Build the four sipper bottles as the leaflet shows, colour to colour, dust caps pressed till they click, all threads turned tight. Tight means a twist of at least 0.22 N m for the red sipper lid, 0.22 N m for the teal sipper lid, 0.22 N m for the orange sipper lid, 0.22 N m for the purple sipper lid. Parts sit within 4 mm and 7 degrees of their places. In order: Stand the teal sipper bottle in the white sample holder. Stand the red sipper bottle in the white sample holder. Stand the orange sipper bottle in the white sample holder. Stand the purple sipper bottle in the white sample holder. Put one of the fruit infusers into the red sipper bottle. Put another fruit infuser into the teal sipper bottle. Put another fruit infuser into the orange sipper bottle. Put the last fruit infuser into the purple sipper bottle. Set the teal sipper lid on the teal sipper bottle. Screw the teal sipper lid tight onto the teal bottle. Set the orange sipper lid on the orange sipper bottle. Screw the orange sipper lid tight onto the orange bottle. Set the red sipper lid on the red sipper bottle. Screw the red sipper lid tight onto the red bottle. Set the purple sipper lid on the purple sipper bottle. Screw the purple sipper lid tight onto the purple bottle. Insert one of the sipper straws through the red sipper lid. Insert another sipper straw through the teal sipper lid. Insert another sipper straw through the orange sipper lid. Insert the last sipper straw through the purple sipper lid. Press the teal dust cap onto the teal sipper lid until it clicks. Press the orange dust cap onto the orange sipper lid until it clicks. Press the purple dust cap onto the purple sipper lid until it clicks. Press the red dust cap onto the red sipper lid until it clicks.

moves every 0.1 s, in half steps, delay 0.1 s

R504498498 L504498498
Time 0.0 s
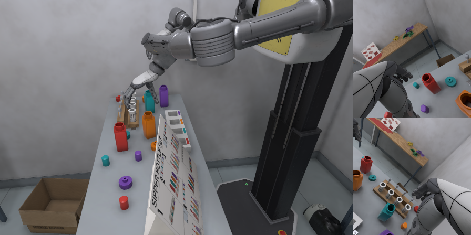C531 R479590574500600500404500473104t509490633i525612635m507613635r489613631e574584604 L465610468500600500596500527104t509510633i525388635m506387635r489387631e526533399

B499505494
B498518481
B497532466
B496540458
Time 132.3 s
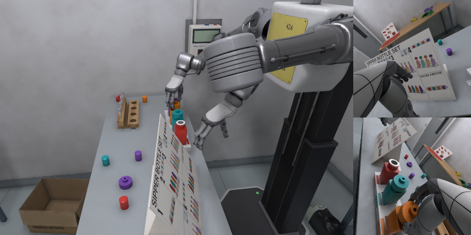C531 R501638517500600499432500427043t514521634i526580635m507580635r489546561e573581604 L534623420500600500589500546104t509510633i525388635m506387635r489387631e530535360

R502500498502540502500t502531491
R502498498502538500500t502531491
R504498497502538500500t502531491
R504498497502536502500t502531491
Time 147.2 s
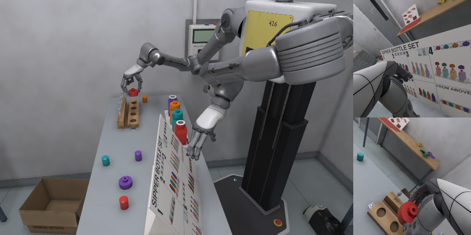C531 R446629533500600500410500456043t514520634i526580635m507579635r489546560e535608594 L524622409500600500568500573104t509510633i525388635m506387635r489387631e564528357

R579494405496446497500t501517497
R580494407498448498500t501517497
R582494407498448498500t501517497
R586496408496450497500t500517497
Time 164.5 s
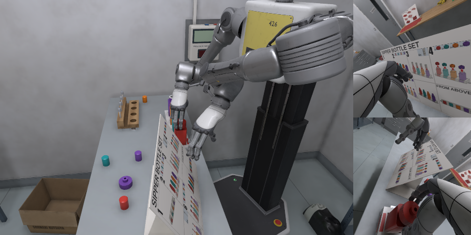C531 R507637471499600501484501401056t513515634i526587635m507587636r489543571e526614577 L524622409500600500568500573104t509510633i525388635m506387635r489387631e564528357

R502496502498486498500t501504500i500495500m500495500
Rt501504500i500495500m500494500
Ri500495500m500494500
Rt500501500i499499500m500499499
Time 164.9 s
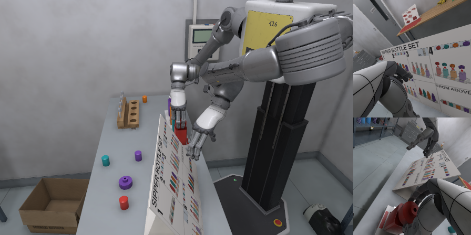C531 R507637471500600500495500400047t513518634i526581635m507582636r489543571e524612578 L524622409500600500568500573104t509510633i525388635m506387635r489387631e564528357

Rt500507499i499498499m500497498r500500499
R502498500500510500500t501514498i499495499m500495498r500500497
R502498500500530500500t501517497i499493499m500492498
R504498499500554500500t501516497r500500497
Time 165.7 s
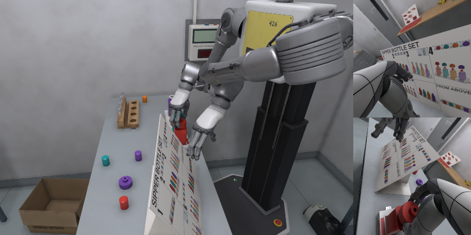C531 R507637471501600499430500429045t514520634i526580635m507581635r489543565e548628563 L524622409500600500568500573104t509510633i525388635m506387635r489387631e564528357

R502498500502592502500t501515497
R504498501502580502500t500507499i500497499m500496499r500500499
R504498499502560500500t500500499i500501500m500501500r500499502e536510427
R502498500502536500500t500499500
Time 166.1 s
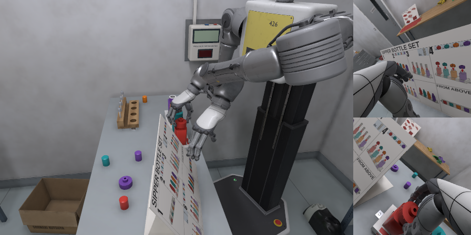C531 R507637471501600499402500479046t513519634i526580635m507581635r489544564e562633545 L524622408500600500568500573104t509510633i525388635m506387635r489387631e564528357

R502498500i500501500m500501500
R502498500502490500500t500499500i500501500m500501500
R502498502502470500500t500499500i500502500m500501500
R502500502500448500500t499495500i500506500m500505500
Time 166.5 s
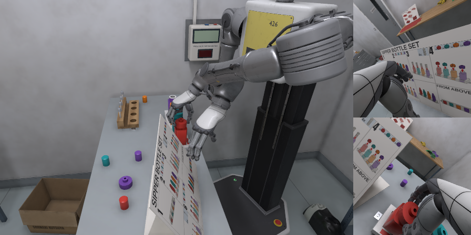C531 R507637471500600500403500475049t513517634i526582635m507583635r489543565e561633546 L524622408500600500568500573104t509510633i525388635m506387635r489387631e564528357

R502500502500426500500t499495500i500507500m500506500r500500503e440482584
R500498502498412500500r500500505
R499498504498408500500
R501498504498408500500r500500503
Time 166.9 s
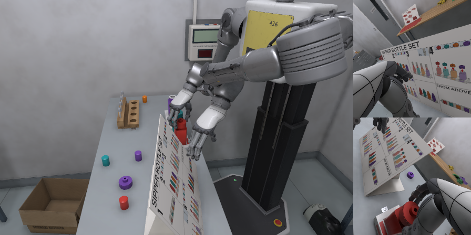C531 R507637471499600501436500423060t512512634i526589635m507589635r489543570e545627564 L524622409500600500568500573104t509510633i525388635m506387635r489387631e564528357

R502498502498410498500t500502500i499499500r500500502
R502496500496422497500t501505500i499496500m500496500
R502496502496440497500t501506500i500495500m500495500
R502496502498464498500i500495500m500495500
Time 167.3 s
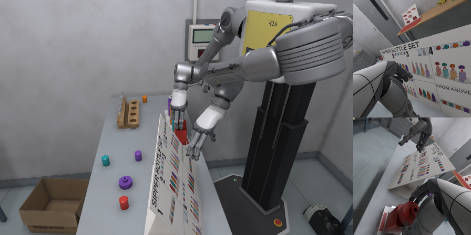C531 R507637471499600501488500401054t513516634i525586635m507586635r489543571e526614577 L524622409500600500568500573104t509510633i525388635m506387635r489387631e564528357

R502496500498484498500t501504500i500495500m500495500
Rt501503500i500495500m500495500
Rt501503500i500495500m500495500
Rt500501500i500499500m500499500
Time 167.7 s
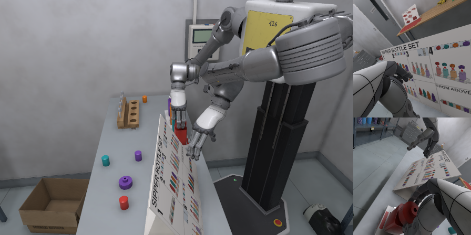C531 R507637471500600500495500400047t513518634i526581635m507582636r489543571e524612578 L524622409500600500568500573104t509510633i525388635m506387635r489387631e564528357

R500498500500512500500t500508499i500498500m500497499r500500498
R502500500500532500500t501514498i499495499m499495498r500500497
R504500501500554500500t501516498i499493499m499493498r500500497
R504498501502576502500t501516498i499491499m499491498r500500497
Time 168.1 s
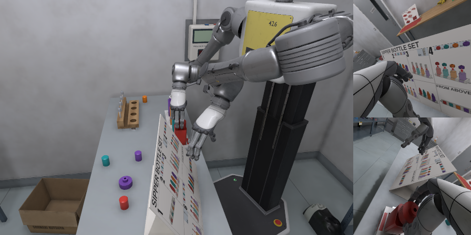C531 R507637471501600500473500404045t514520634i525581635m507581635r489543569e531618575 L524622409500600500568500573104t509510633i525388635m506387635r489387631e564528357

R504498501502588502500t501516497m500491498r500500497
R504500499500590502500t501516497r500500497
R502500498502592502500t501516497r500500497
R502500498502592500500t501515497m500492498r500501497
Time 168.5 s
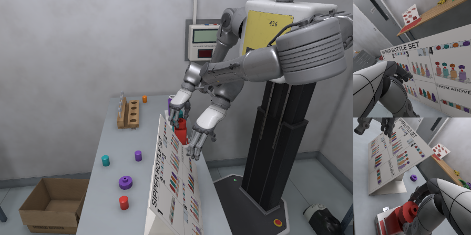C531 R507637471501600499419500442044t514520634i526580636m507581635r489543565e552630558 L524622409500600500568500573104t509510633i525388635m506387635r489387631e564528357

R504500501502580500500t500507499i499496499m500496499r500500499
R504498501504560503500t500499500i500501500m499500500r500500502
R504498501504536503500m500501500
Ri500501500m500501500
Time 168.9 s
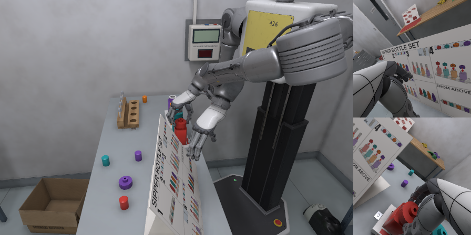C531 R507637471500600500401500484047t513518634i526582636m506582635r489543566e563633543 L524622408500600500568500573104t509510633i525388635m506387635r489387631e564528357

R502498502500490500500t500499500i500501500m500501500
R502498502500470500500i500502500m500502500
R500500502500448500500t499495500i500506500m500505500e457490559
R500500502500426500500t499494500i500507500m500506500r500500503
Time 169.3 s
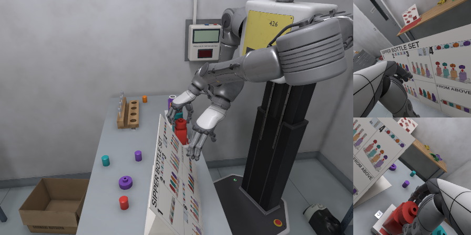C531 R507637471500600500407500463051t513517634i526584636m507585636r489544566e558632550 L524622408500600500568500573104t509510633i525388635m506387635r489387631e564528357

R502498502500414500500i500505500r500500504
R502498502498410500500t500498500r500500504
R502498502498408498500
R502496502498408498500t500502500m500499500r500500502
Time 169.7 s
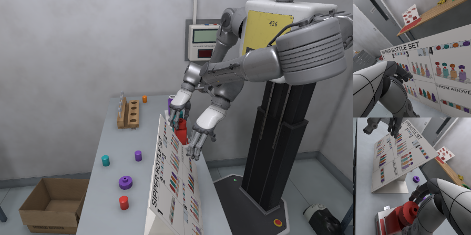C531 R507638471499600502450501413061t512512634i526589636m507589636r489543570e540624569 L524622409500600500568500573104t509510633i525388635m506387635r489387631e564528357

R500496502496422497500t501505500i500497500m500496500r500500501
R500496502496442497500t501505500i500495500m500495500
R502496500498464498500t501505500m500495500
R502496500498484498500t501504500i500495500m500495500
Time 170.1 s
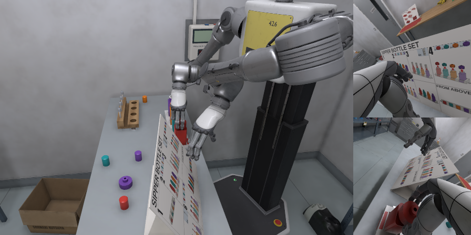C531 R507637471499600501493501400051t513517634i526585636m507584636r489543571e524613577 L524622409500600500568500573104t509510633i525388635m506387635r489387631e564528357

Rt501504500i500494500m500495500
Rt501504500i500494500m500499500
Rt500499500i500494500
Rt500505499i499498499m500497499
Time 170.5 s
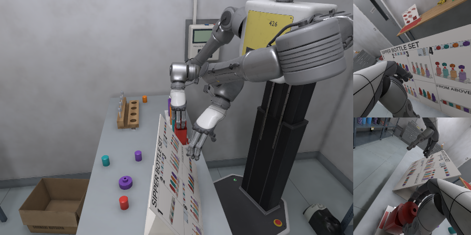C531 R507637471500600500495500400047t513518634i526581636m507583636r489543571e524612578 L524622409500600500568500573104t509510633i525388635m506387635r489387631e564528357

R502500500500512500500t501511498i499495499m500493498r500500497
R502500500500530500500t502519497i499494499m500491498
R504498501500554502500t501517497i499493499m500492498r500500497
R504498501500576502500t501517497i499491498m500491498r500500497
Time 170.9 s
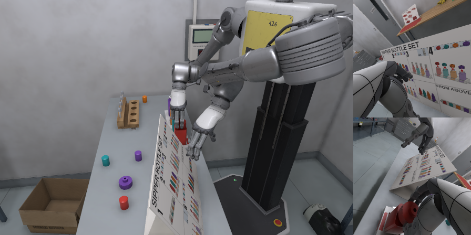C531 R507637471500600500473500404045t514520634i526581636m507581635r489544568e531618575 L524622409500600500568500573104t509510633i525388635m506387635r489387631e564528357

R504500499502588500500t501516497r500500497
R504500499502592500500t501516498r500500497
R504498499502592502500t501516497r500501497
R504500499502590502500t501515497i499492499
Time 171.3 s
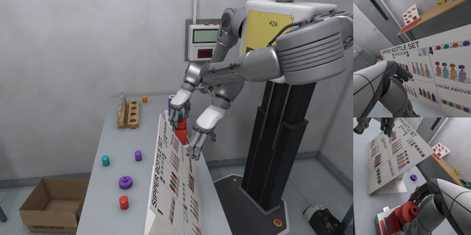C531 R507637471501600499419500442045t513520634i526580635m507581635r489544565e552630558 L524622409500600500568500573104t509510633i525388635m506387635r489387631e564528357

R504500499502578502500t500508499i499497500m500496499r500500499
R504498501504562503500t500501500i500501500m500501500r500499502
R502498500504538501500t500499500e515504454
R502498500502512500500i500501500m500501500
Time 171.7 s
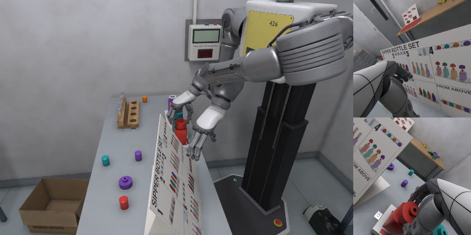C531 R507637471500600500401500484047t513519634i526582635m507583635r489543565e562633543 L524622408500600500568500573104t509510633i525388635m506387635r489387631e564528357

R502498502500490500500t500499500
R502498502500472500500t500499500i500502500m500501500
R502498502500464500500t499495500i500506500m500505500
R502498502500466500500t499494500i500507500m500507500r500500503
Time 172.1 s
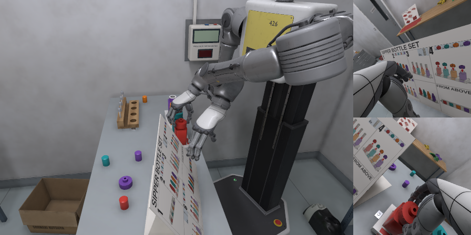C531 R507637471500600500405500468051t513517634i526584636m507584636r489543566e559632548 L524622409500600500568500573104t509510633i525388635m506387635r489387631e564528357

R500500502500468500500t499496500m500505500r500500504
R500498502500470500500r500500504
R502498502498470500500r500500503
R502498500498470500500e469490535
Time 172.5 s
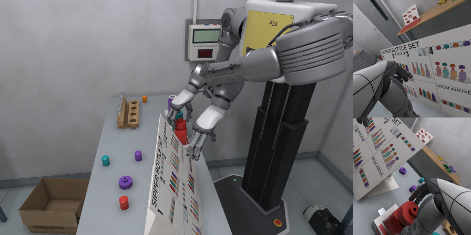C531 R507637471500600500415500447061t512512634i526589636m507589635r489543570e554631556 L524622409500600500568500573104t509510633i525388635m506387635r489387631e564528357

R502500502498454500500
R502500502500430500500
R500498502500416500500
R500498502498410498500m500499500
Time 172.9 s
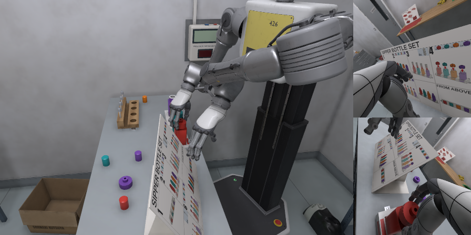C531 R507638471499600501450501414061t512512634i526589636m507589635r489543571e540624569 L524622409500600500568500573104t509510633i525388635m506387635r489387631e564528357

R502496502496420497500t501504500i500496500m500496500
R502496502498440498500t501505500i500495500m500495500
R502496502498464498500m500495500
R502496500498486498500t501504500i499495500m500495500
